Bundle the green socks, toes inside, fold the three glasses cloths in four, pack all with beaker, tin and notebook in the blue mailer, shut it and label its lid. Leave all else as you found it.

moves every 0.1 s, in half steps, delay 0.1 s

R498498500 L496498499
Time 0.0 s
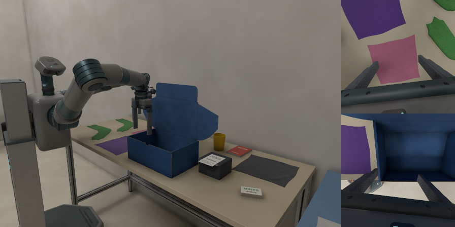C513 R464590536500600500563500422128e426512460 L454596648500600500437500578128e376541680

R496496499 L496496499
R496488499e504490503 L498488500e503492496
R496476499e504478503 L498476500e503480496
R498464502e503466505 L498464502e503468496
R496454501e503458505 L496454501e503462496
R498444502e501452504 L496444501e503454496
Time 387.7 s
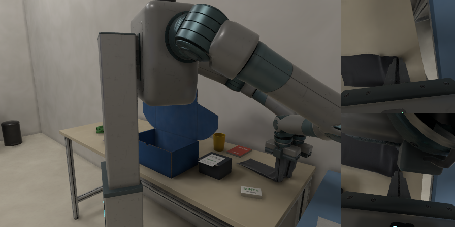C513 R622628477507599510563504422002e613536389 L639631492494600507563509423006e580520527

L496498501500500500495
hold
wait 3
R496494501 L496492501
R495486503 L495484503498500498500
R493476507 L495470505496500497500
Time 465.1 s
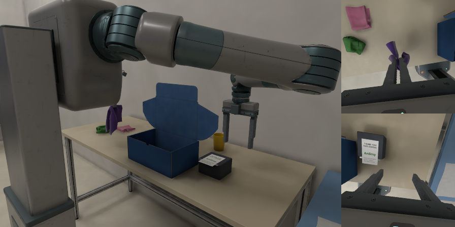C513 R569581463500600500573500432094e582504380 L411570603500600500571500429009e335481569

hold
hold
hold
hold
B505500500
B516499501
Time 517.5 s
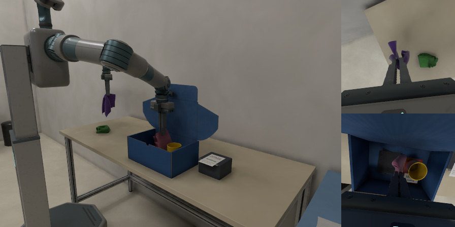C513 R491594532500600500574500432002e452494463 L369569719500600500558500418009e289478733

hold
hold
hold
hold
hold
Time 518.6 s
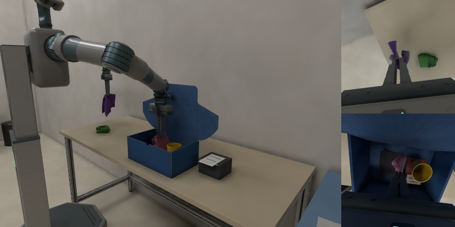C513 R488600535500600500573500432002e454497466 L369569719500600500558500418009e289478733

R470548524497500495500
R470546526497500495500
R468546528495500493500
R467544530495500493500
R465544529495500493500
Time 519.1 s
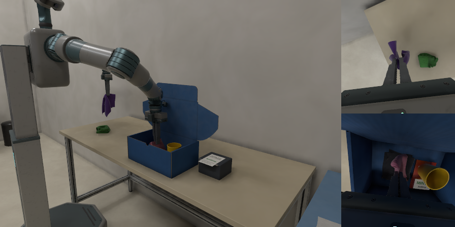C513 R481611541504600496573494432002e457504472 L369569719500600500558500418009e289478733

R465544529497500495500
R465542529497500495500
R465542529495500495500
R465538529495500495500
R468536528495500495500
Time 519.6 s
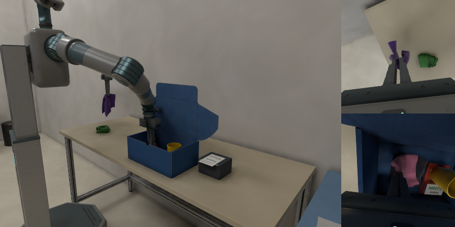C513 R474621547508599492573489432002e460512480 L369569719500600500558500418009e289478733

R475526521
R482518514
R489510506500500498500
hold
hold
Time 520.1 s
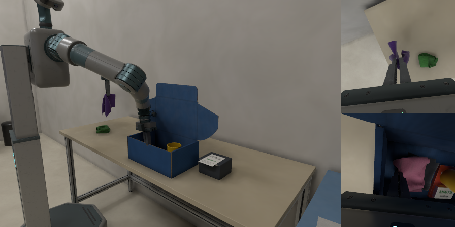C513 R470626551510599491573486433002e460517484 L369569719500600500558500418009e289478733

R500498500
hold
hold
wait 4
R498498500500500500510
R498498502502500502512
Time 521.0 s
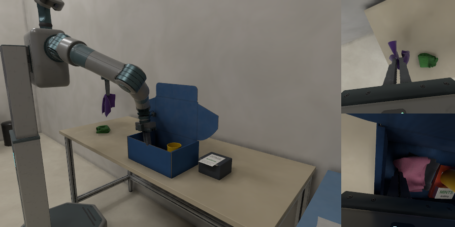C513 R470626551510599491573486433002e460517484 L369569719500600500558500418009e289478733

R495496503503502505500
R493494505505502505504
R493496505503500505500
R493496503503500505500
R496498501502500502500
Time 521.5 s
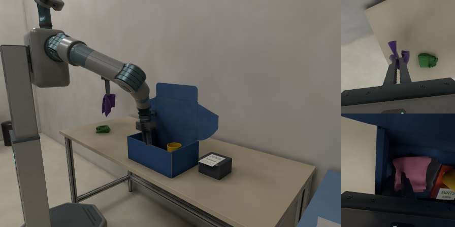C513 R469626552507599493573490432018e460516483 L369569719500600500558500418009e289478733

hold
hold
hold
R498482500504500503500
R498464500507500505500
R498436498509500509500
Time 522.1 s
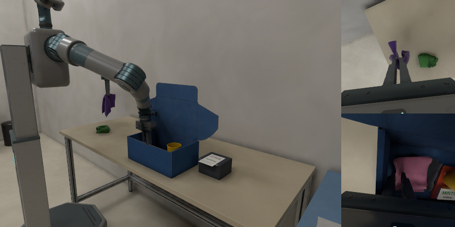C513 R469623553505600495573493432018e460514481 L369569719500600500558500418009e289478733

R497418495511498510500
R499404494507498507500
R499398492
R499396494
R497398492
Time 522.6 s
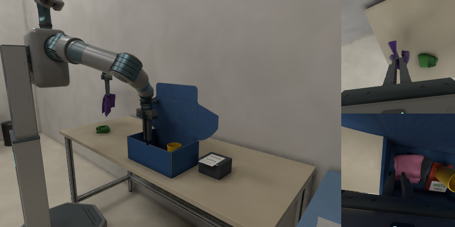C513 R469603551501600500573499432018e458504473 L369569719500600500558500418009e289478733

R497402492e493456477
R495410491e495458481
R495428493
R497450495
R498472498
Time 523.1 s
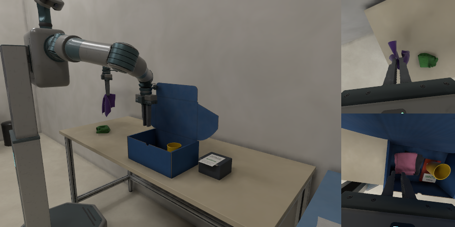C513 R468585550501600500573500432018e456496468 L369569719500600500558500418009e289477733

hold
hold
hold
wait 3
R484494512502500500500 L501500496
R466488527 L505502495
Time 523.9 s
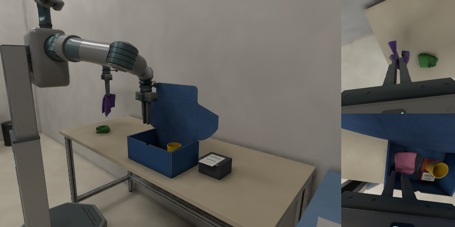C513 R469584550500600500573500432018e456495468 L369569719500600500558500418009e289478733

R442480550502498502500 L511504492
R425472568502498502503 L515504492
R412468580502498502500 L518506490
R407468586502498502500 L518508488
R407470588504498503500 L518508486
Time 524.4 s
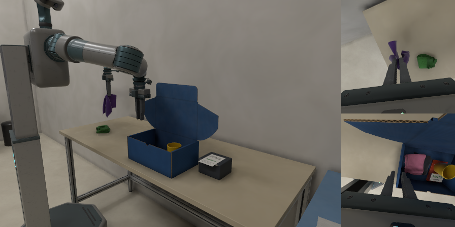C513 R454579563499600501574501433021e463500480 L372571718500600500558500418009e293478734

R410476588503498505500e545530608 L518506488
R414482591503498505500 L518506488
R419488597503496505503 L516506488
R424492604 L516508490
R431494611504496503500 L515506492
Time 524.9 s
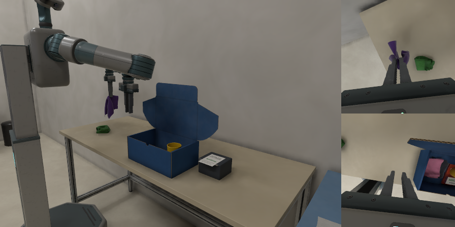C513 R435574584497600504575505434024e472508507 L377573715500600500558500418009e298479734

R436494618506498503500 L515506492
R442494621506498503500e507524645 L514506490
R448494622506498503500 L514508488
R454496623506498503500 L516506488
R460496622506498503500 L516506490
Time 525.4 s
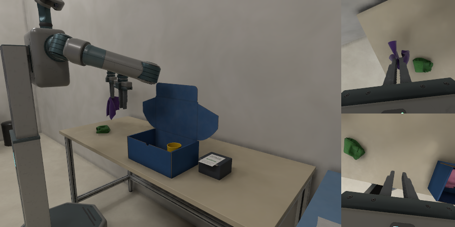C513 R422574611495600506576508436024e473514540 L380575714499600500558500418009e303480733

R467498618506498503503 L518506490
R477500616505498505500 L518508488
R487502615507498505500 L518508486
R499506617507500505500 L518508484
R511510621510500503500 L520508485
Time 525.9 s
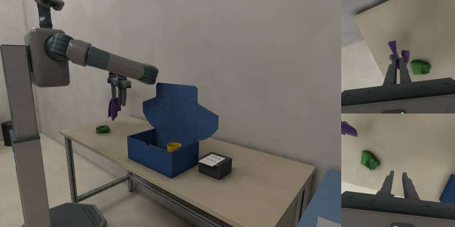C513 R417574638491599509577512437027e468517563 L385577712500600500558500418009e308481733

R522516624510500503500 L523508483
R528518625509500505503e471500573 L523506483
R531518620507500505500 L520506485e533500495
R528516611508500503500 L518506486
R522512586508500501500 L514504488
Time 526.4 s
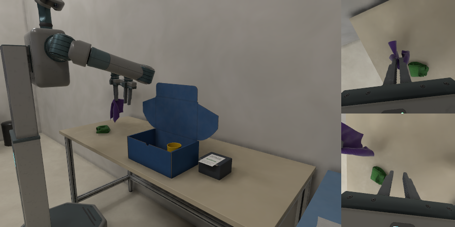C513 R421578666487598513576518438030e461517580 L389579709500600500558500418009e314482732

R515508561 L512502490
R510502530
R505500511
R502498500502502500500
hold
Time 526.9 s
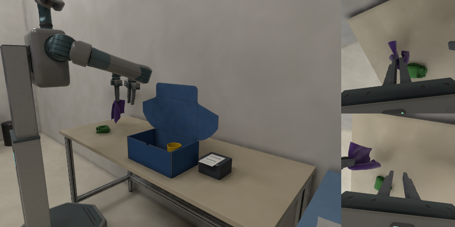C513 R424579677487598516576520439030e458517585 L391580708500600500558500418009e316482732

hold
hold
hold
R501498494
hold
R501498494
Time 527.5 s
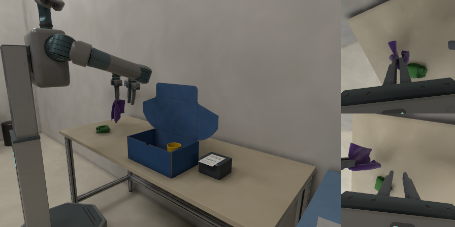C513 R424579677487598516576521438030e459517584 L391580708500600500558500418009e316482732

hold
hold
hold
hold
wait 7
Re502490502
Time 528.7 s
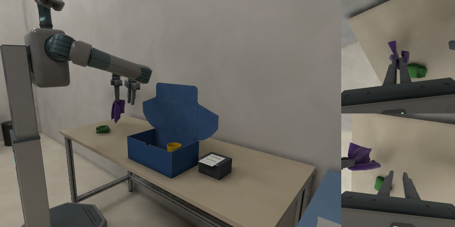C513 R424580677487598516576521438030e459517584 L391580708500600500558500418009e316482732

Re509464505
Re515440508
Re517426510
Re512426514
R499498496e508424517
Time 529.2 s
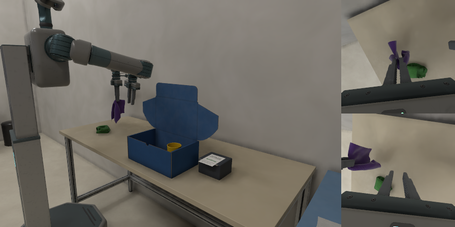C513 R424580677487598517576521438030e462505586 L391580708500600500558500418009e316482732

Re503424519
Re499426520
Re498436516
hold
hold
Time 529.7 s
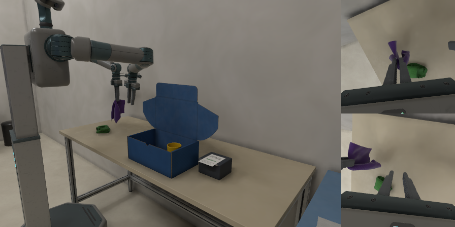C513 R424580677487598517576521438030e462490589 L391580708500600500558500418009e316482732

hold
hold
R506498487 L501506496
R512500475 L503518494
R520502458500498500500 L505536493
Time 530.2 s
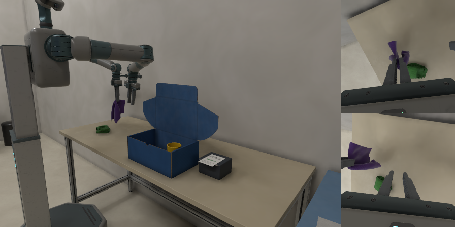C513 R425580675487598517576521438030e463489587 L392581708500600500558500418009e316483732

R526502447e525494455 L508548489
R529502442 L510554487
R526502443500500500500 L514556484
R524504449498502500500 L519556479
R521504454498504500500 L524556473
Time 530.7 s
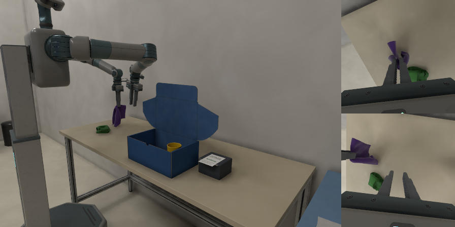C513 R431581664487598517576521438030e469488577 L394593705499600500558500418009e322490730

R520504456 L529554468
R520504458500504500500 L529554464
R518502458 L532552462e556532478
R520502458500504500500 L532550460502500500500e560530474
R520504456500504502500 L530548462504500503500e559534472
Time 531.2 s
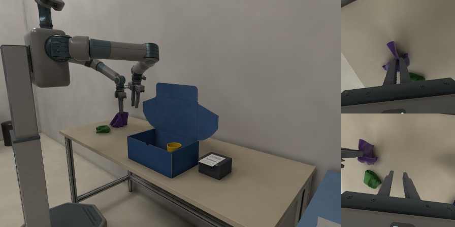C513 R436582655487598517574521436030e472488568 L401606698499600500558501418009e332498726

R522506457 L530548460506502503500e561538468
R522508457500504502500 L532546462508502503500
R522508459498504500500 L532544460508502503500
R522510459498504500500 L532542460506500503500
R522510459e509498465 L530542460505500505500
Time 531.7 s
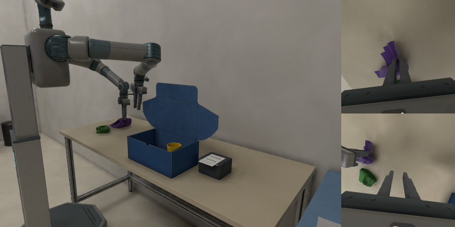C513 R441584646487598516572521434030e475489558 L409616689496600505557506418009e346506719

R522510461500504500500e507502467 L532542458507500505500
R523506465500504500500 L534538458507500505500
R521506465500504500500 L534534458508500503500
R519510468500504502500 L530532462506500503500
R514506476 L523524469506500503500
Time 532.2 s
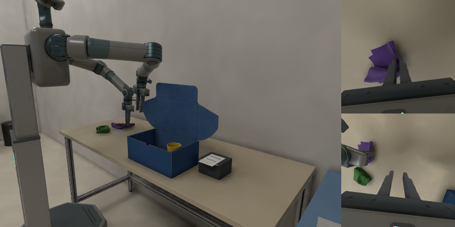C513 R446586638487598517570521432030e476490550 L416626680492599509557512418009e358513708

R509502483498502500500 L515516478
R503500490 L508508489
hold
L498500500
hold
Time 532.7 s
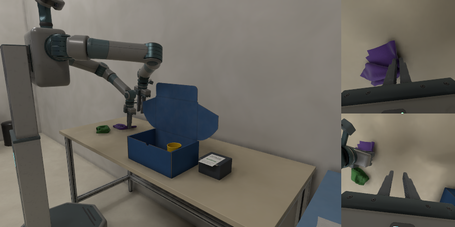C513 R448587636487598516570521431030e477490548 L419628678491599511557514419009e362515705

hold
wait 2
R496498501
L496498501
hold
hold
